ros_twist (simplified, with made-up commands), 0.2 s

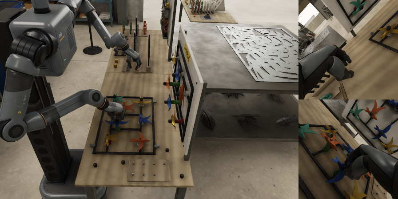R 347 -87 90, 5 3 -100, 94 34 6, 15, tips 16 30 124, 25 62 125, 6 60 124, -13 40 61. L 414 400 135, 1 1 -100, -99 17 -1, 26, tips 16 -26 124, 25 -68 125, 6 -68 124, -13 -40 66. Base. Camera 486 -966 913, 3 79 -62, 100 -1 4

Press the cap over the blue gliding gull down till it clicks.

right_twist: {linear: {x: 0.001, y: -0.004, z: 0.024}, angular: {x: 0.00, y: 0.00, z: 0.00}}
right_gripper: {position: 0.026}
right_thumb: {thumb_x: 0.000, thumb_y: -0.022, thumb_z: 0.000}
right_index: {index_x: 0.005, index_y: 0.028, index_z: -0.001}
right_middle: {middle_x: 0.000, middle_y: 0.031, middle_z: 0.000}
right_ring: {ring_x: 0.000, ring_y: 0.000, ring_z: 0.009}
left_twist: {linear: {x: 0.000, y: 0.000, z: 0.000}, angular: {x: 0.00, y: 0.00, z: 0.00}}
left_gripper: {position: 0.026}
left_thumb: {thumb_x: 0.000, thumb_y: 0.000, thumb_z: 0.000}
left_index: {index_x: 0.000, index_y: 0.000, index_z: 0.000}
left_middle: {middle_x: 0.000, middle_y: 0.000, middle_z: 0.000}
left_ring: {ring_x: 0.000, ring_y: 0.000, ring_z: 0.000}
cmd_vel: {linear: {x: 0.000, y: 0.000}, angular: {z: 0.00}}
